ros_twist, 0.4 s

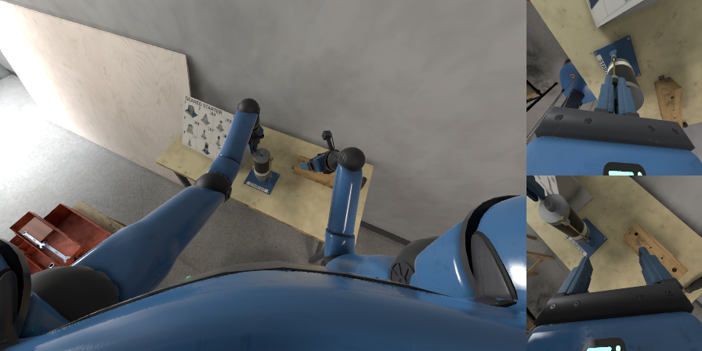R 525 -234 292, 56 22 -80, 40 -92 2, 80. L 645 3 241, 0 -1 -100, 44 -90 0, 9. Base. Camera 99 -6 922, 51 -4 -86, -7 -100 0

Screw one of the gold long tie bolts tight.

right_twist: {linear: {x: 0.000, y: 0.000, z: 0.000}, angular: {x: 0.00, y: 0.00, z: 0.00}}
right_gripper: {position: 0.080}
left_twist: {linear: {x: 0.000, y: 0.000, z: 0.000}, angular: {x: 0.00, y: 0.00, z: -0.32}}
left_gripper: {position: 0.024}
cmd_vel: {linear: {x: 0.000, y: 0.000}, angular: {z: 0.000}}
